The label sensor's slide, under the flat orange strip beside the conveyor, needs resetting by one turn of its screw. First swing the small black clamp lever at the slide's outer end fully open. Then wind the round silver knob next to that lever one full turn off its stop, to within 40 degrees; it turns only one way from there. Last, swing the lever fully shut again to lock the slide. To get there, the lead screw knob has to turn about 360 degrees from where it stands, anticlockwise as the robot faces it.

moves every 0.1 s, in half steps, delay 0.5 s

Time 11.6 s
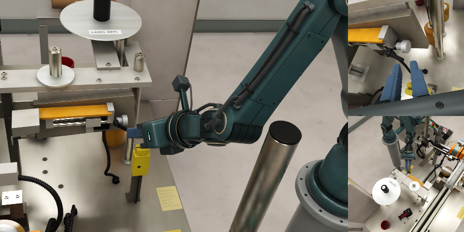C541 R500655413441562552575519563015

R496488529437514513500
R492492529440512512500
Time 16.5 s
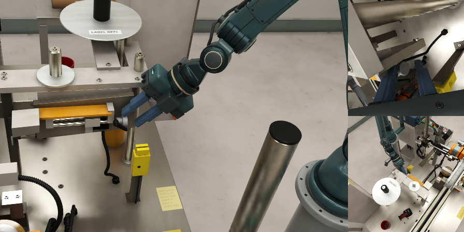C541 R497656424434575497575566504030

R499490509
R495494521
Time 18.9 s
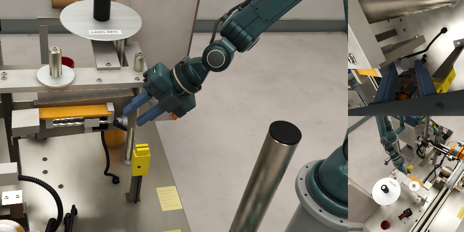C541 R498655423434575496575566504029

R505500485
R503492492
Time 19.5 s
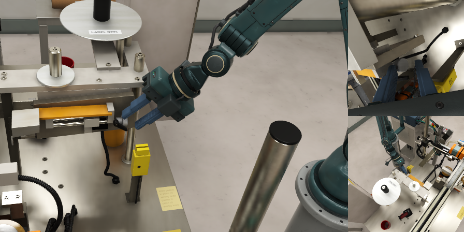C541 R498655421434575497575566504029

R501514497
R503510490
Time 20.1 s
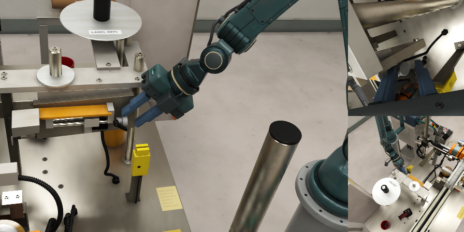C541 R497656423434575496575566504030

R498490507
R494496519
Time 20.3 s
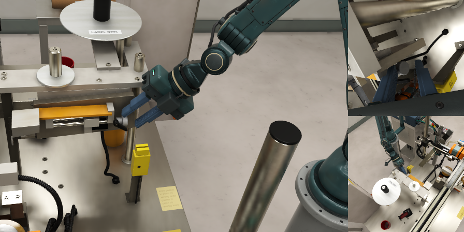C541 R498656422433574497574567504030

R496510517
R498516505
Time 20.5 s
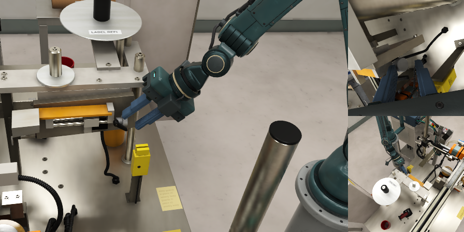C541 R498655421434575497575566504029

R501514497
R503510492
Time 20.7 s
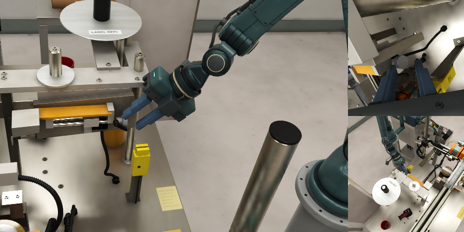C541 R498654421434575497575566504029

R505510485
R506508483
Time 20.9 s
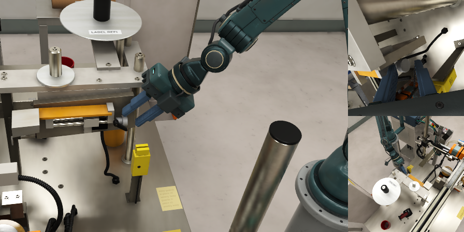C541 R497655423434575496575566504029

R505500485
R504490494
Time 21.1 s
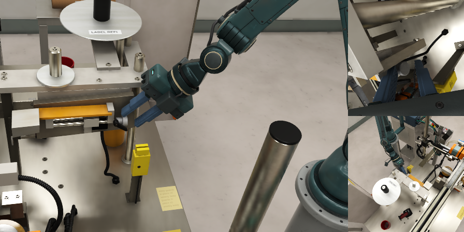C541 R497656423434575497575567504030

R498490507
R494496519
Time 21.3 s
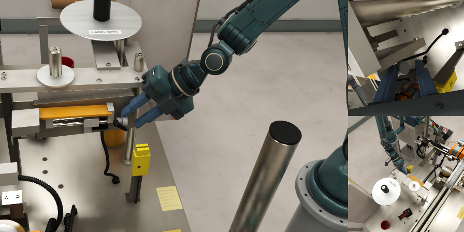C541 R497656423433574497574567504030

R496510517
R500516504
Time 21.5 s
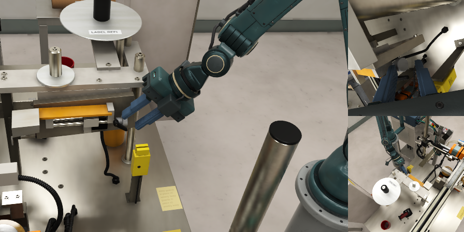C541 R498655421434575497575567504030

R500514496
R503510490
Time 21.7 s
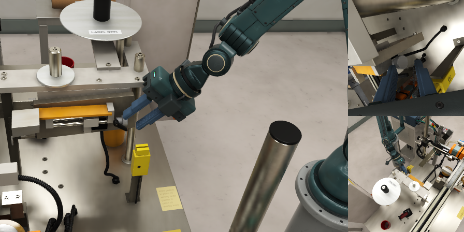C541 R498654421434575497575566504029

R505510485
R504508483
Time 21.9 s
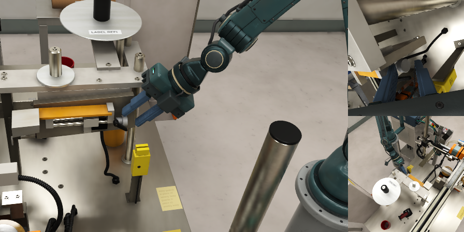C541 R497655423434575496575566504029

R505500485
R505492492
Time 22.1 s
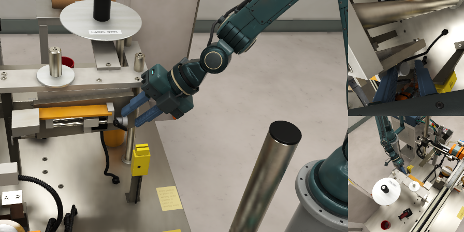C541 R497656423434575497575567504030

R507484495
R510480498
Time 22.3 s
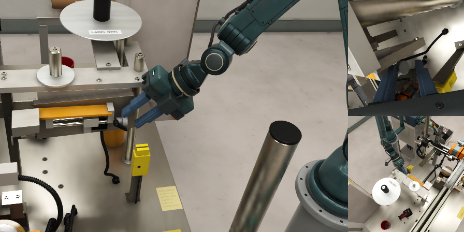C541 R498656423433574497574567504030

R508486499
hold
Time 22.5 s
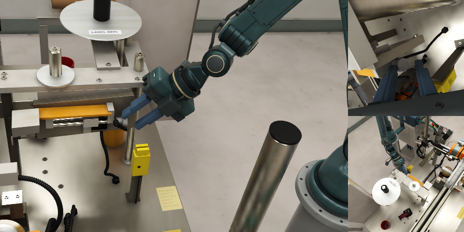C541 R498655421434575497575566504029

hold
R500500500
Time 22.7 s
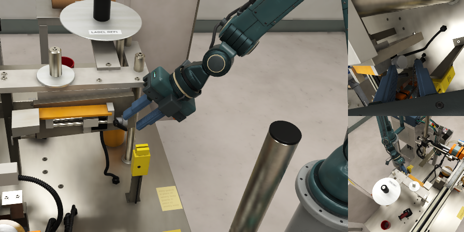C541 R499654421434575497575566504029

hold
R502502499511488500471
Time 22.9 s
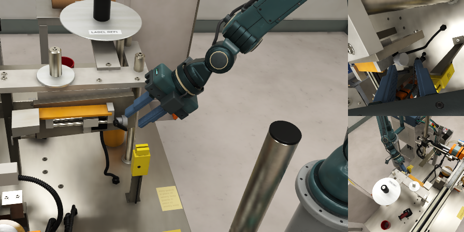C541 R500652420434575496575566504029

R501504497532466499500
R502506493549448499500
R502506489555438498500
R503504486558434500500
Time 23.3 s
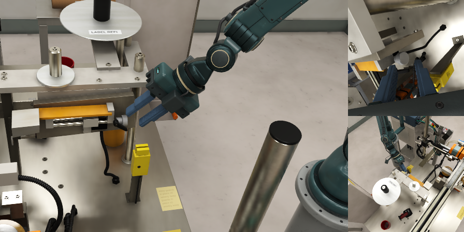C541 R500652420434575496575566504029

R503502484559430499500
R503502484561430498500
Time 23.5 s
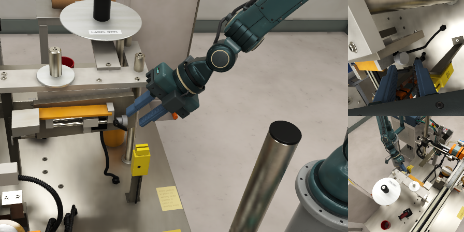C541 R500653420435576497575565512029

R501504485559432499500
R500506487557434498500
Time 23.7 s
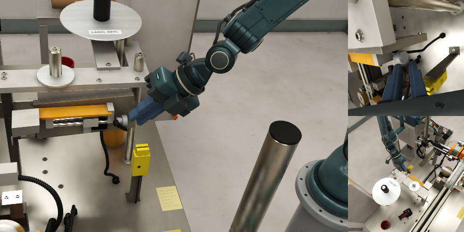C541 R500653420436576498570560539000

R497508493554436497500
R492510497540452498500
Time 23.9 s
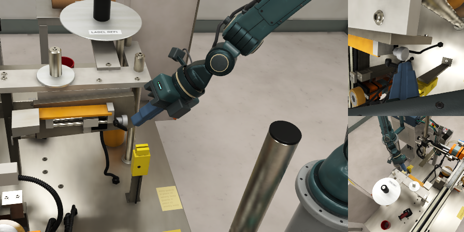C541 R500654418436577498558549565000

R491514499521476499500
R489518500506494500500
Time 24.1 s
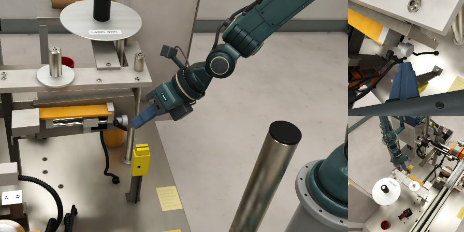C541 R501654416437578499539532586000

R489518498
R486518497
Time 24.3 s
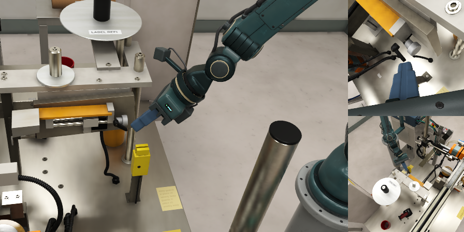C541 R500654415438578500518514597000

R482516496
R477514496
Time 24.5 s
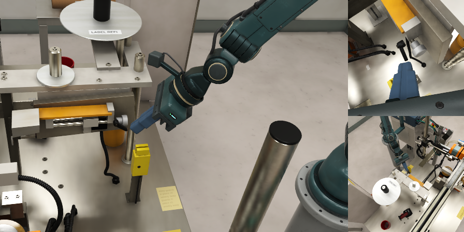C541 R500656415438579501502501600000

R473508495
R471502496
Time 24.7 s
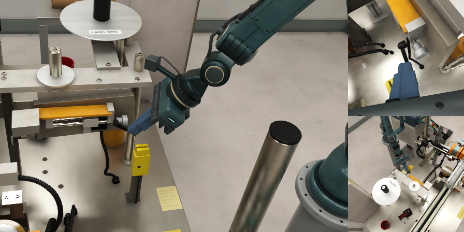C541 R499657415438579501501500600000

R467496497
R465492498
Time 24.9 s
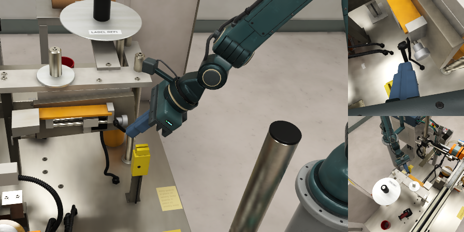C541 R497659415438579501501499600000

R465490498
R461488498
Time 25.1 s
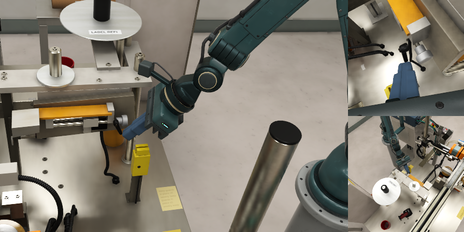C541 R496660414439579501501499600000

R461488498
R461488498
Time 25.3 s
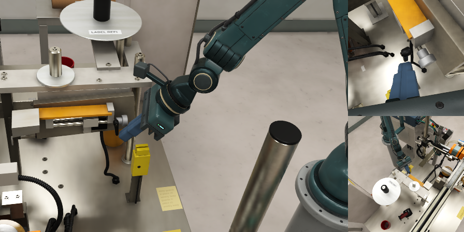C541 R494660414440580501502500600000

R463488499
hold
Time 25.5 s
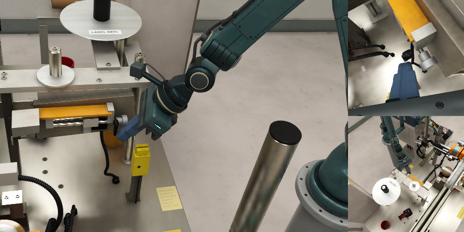C541 R494660414441581501502500600000

hold
R487494500
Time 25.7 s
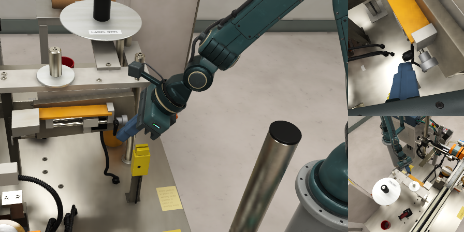C541 R493660413442582501502500600000

R509498501
R524486495
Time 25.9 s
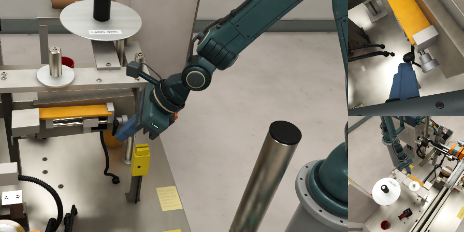C541 R493660413442582501502500600000

R532472488
R525452482
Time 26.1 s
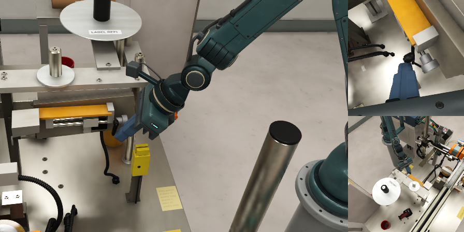C541 R493660413443582501502500600000

R521444481
R515460488
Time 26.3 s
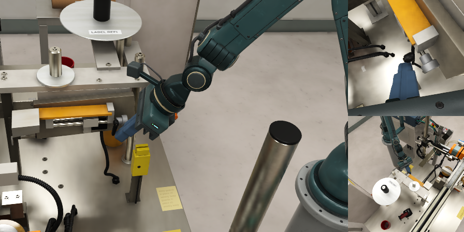C541 R493660413440580501501499600000

hold
hold
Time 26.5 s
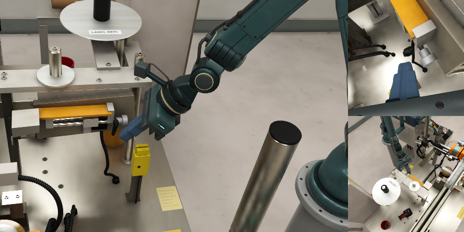C541 R496658412439579501502500600000

hold
R513472489500500500540
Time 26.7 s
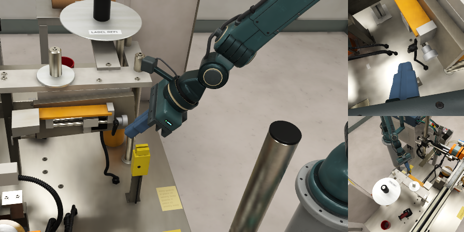C541 R499652410438579501502500600000

R527442475500500500540
R536426469500500500540
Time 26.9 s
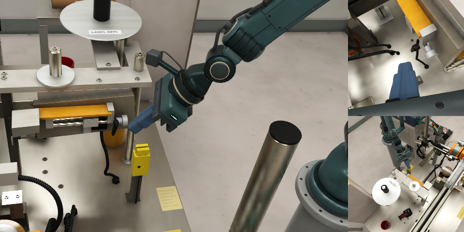C541 R500650410438579501502500600000

R536432469500500500540
R529444476500500500527
